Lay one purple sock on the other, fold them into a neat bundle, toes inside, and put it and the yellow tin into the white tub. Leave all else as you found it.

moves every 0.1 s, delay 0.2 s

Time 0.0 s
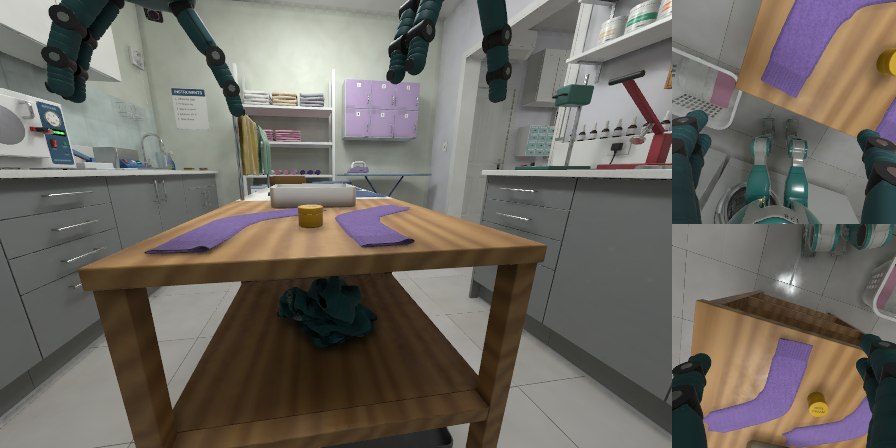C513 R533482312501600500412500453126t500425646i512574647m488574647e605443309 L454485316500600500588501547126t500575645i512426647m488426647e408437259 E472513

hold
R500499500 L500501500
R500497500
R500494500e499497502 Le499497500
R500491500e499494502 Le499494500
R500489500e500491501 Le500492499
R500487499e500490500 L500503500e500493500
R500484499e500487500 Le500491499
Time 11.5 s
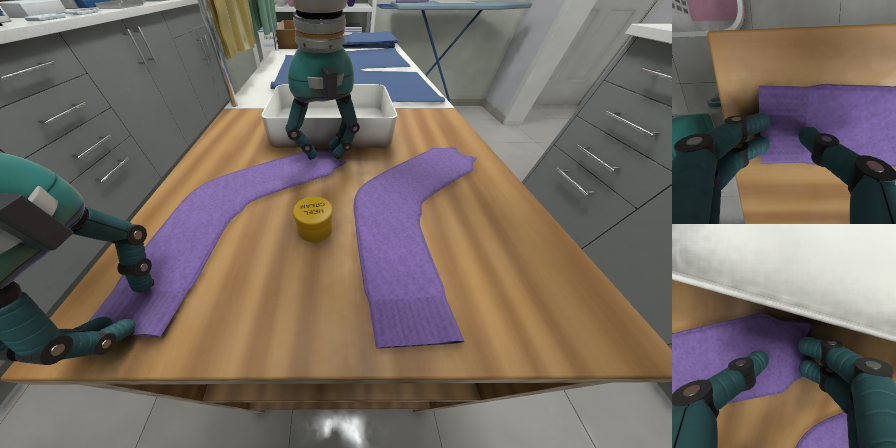C548 R496555335497600508595500531026t500478645i512521647m488521647e555481285 L451555266500600500510500600025t500522646i512480647m488480647e390453268 E500548

R500502500 L500501500
R500503501 L500502500
R500504501 L500502500
R500503500 L500502500
R500503500 L500503500
R500503500 L500503500
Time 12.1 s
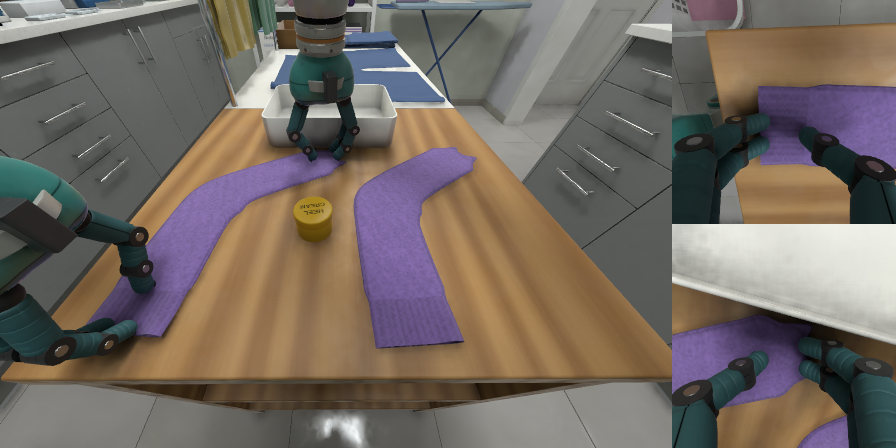C548 R496556335497600508595500531026t500478645i512521647m488521647e555482285 L451556266500600500510500600025t500522646i512480647m488480647e390454268 E500548

R499504500 L500503500i500499500m500499500
R499504500
hold
R500504501
Li500498501m500498501
hold
Rt500504500i500495500m500497500 L500502501t500495500i500502501m500502501
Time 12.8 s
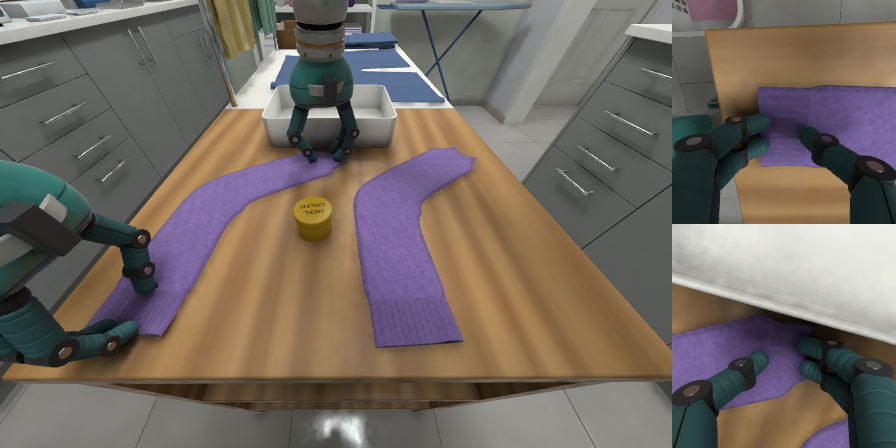C548 R496557335497600508595500531026t500478645i512521647m488521646e554483285 L451556266500600500510500600025t500522646i512480646m488480646e390455268 E500548

R499504500t500505500m500496500 L500502502i500504501m500503501
R497503499i500494500 L500502504t500494500m500504501
R497503498t500505500i500494499m500496500 L500502506500500500500t500494500i500505500m500505500
R497502498t500504501i500494500m500496501 L500502506t500494500i500505500m500505500
R497503498t500504501i500495500 L500502505t500494500i500505500m500505500
R497503498t500505500i500495500m500496500 L500502504t500494500i500505500m500505500
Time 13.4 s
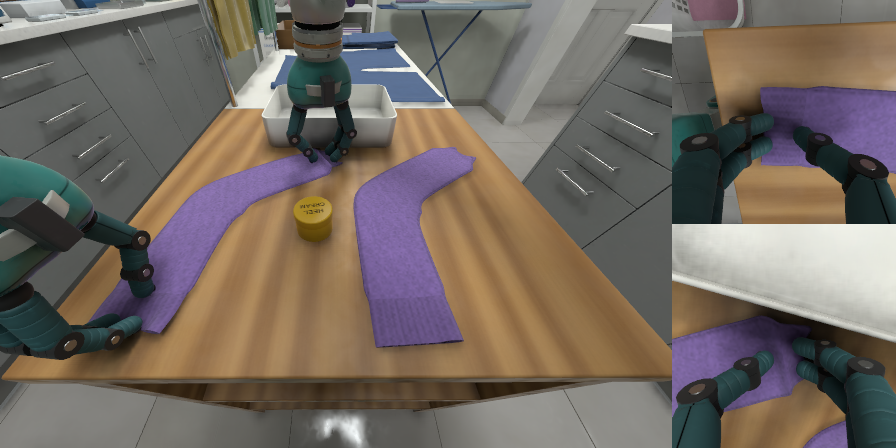C548 R495557335497600508595500531015t500484645i512514647m488517646e554483285 L451556267500600499510501600014t500515646i512484647m488484647e391454269 E500548

R497503498t500506500i500495500m500495500 L500502504t500494500i500505500m500505500
R497503498t500506500i500495500m500495500 L500502505t500494500i500505500m500505500
R496503498t500505500i500495500m500495500 L500502505t500494499i500505500m500505500
R497503498t500506500i500494500m500495500 L500502504t500494499i500505500m500505500
Rt500506500i500494499m500495500 Li500506500m500505500
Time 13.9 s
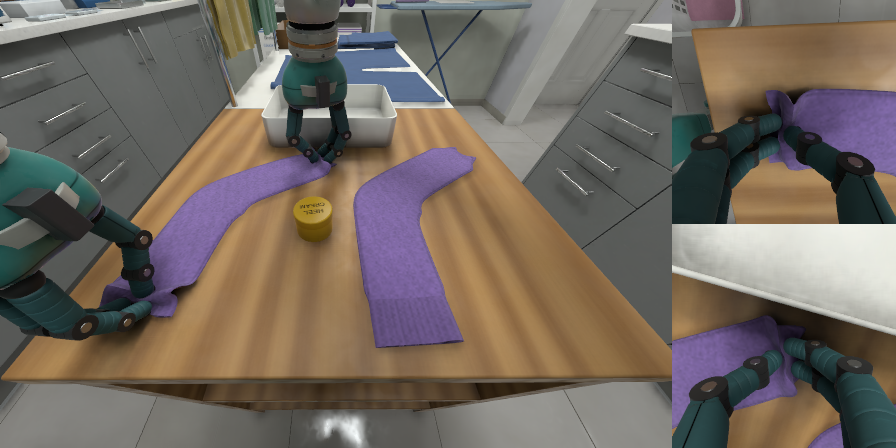C548 R493557334497600508595500531001t500491646i512507647m488512646e553483285 L452556269500600500510500600000t500507646i512491647m488490647e391454269 E500548

R499504499t500506500m500495500 Lt500499500i500501500m500506500
Rt500501499i500496498m500495500 Lt500499499i500501499m500507499
R500504499m500494500 Lt500497499i500504499m500503499
Rt500505498i500494498m500498499 Lt500491496i500508497m500506497
Rt500511496i500491496m500495497 L500502502t500485493i500512495m500510495
